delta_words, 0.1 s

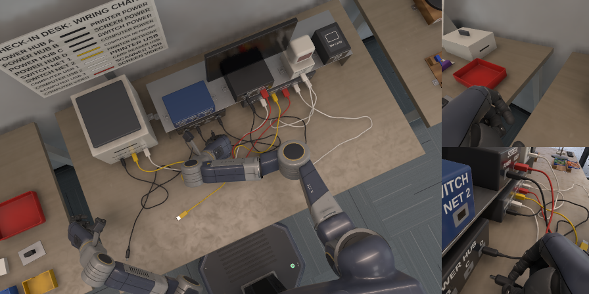R -16 1200 265, -17 88 43, 92 -1 39, 0, tips 17 36 124, 16 57 125, 7 45 62, -10 43 55, -22 42 50. L -407 1122 -13, 10 88 46, 98 0 -22, 13, tips 17 -27 107, 17 -67 108, 6 -43 74, -10 -41 66, -21 -39 60. Base. Camera 1996, 0 98 19, 100 0 0

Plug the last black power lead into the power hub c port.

R left 5 down 6 away 13 tipaway 0t503531485i507470484m500500501r500500499l500500500 L right 0 tipaway 0t500500501i500500500m500500500r500500500l500500499 B500500500
